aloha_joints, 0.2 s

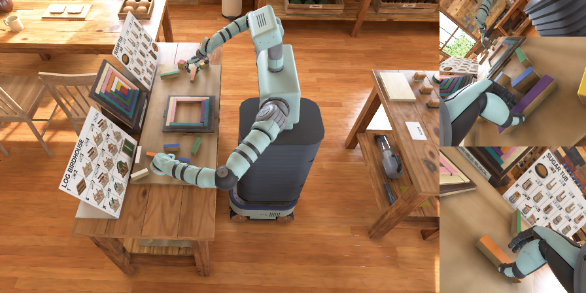R joints 17 87 -25 118 64 -59 70, 461 -398 855, 0 0 -100, 100 -9 0, 34, tips 13 16 105, 18 62 105, 4 62 105. L joints 58 68 -58 83 139 -77 -54, 505 279 838, 0 0 -100, 0 100 0, 17, tips 13 -23 105, 18 -53 106, 4 -53 106. Torso joints 219. Base. Camera 256 1052 2048, 2 -60 -80, -100 -3 -1
[1.011, 1.182, -1.006, 1.443, 2.435, -1.340, -0.949, 0.21, 0.013, -0.023, 0.105, 0.018, -0.053, 0.106, 0.004, -0.053, 0.106, 0.305, 1.521, -0.441, 2.054, 1.125, -1.024, 1.227, 0.42, 0.013, 0.016, 0.105, 0.018, 0.062, 0.105, 0.004, 0.062, 0.105, 0.219, 0.000, 0.000, 0.000]

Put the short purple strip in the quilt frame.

[1.010, 1.183, -1.006, 1.444, 2.435, -1.340, -0.949, 0.01, 0.014, -0.037, 0.101, 0.018, -0.045, 0.103, 0.004, -0.050, 0.104, 0.305, 1.521, -0.441, 2.054, 1.125, -1.024, 1.226, 0.42, 0.013, 0.015, 0.105, 0.018, 0.063, 0.105, 0.004, 0.062, 0.105, 0.219, 0.000, 0.000, 0.000]
